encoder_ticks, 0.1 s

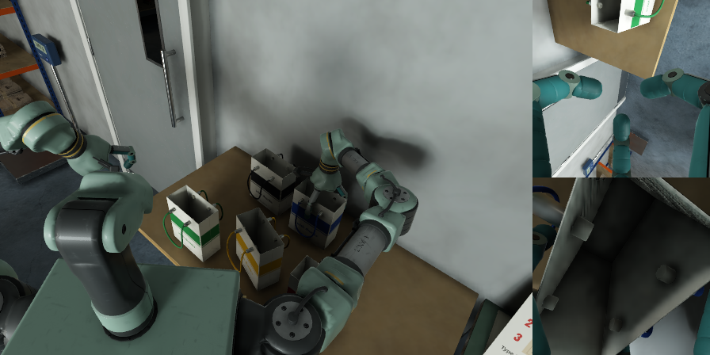R joints 89 43 -95 68 -120 101 -149, 596 -349 999, 0 0 -100, 80 -60 -1, 130, tips 0 -73 147, 63 37 146, -63 37 146. L joints 104 58 -74 133 -119 101 -135, 438 198 1218, 45 -25 -86, -89 -6 -45, 40, tips 0 28 133, 24 -14 132, -24 -13 132. Torso joints 452. Base. Camera -170 -163 1801, 73 0 -68, 5 -100 6
3057,2533,963,2824,688,3194,354,130,0,-73,147,63,37,146,-63,37,146,3236,2711,1204,3556,690,3201,516,40,0,28,133,24,-14,132,-24,-13,132,452,0,0,2048

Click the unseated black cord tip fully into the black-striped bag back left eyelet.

3105,2536,951,2832,692,3238,337,130,0,-74,147,63,37,146,-64,37,146,3236,2711,1205,3556,691,3202,516,40,0,28,133,24,-14,132,-24,-14,133,452,0,0,2048
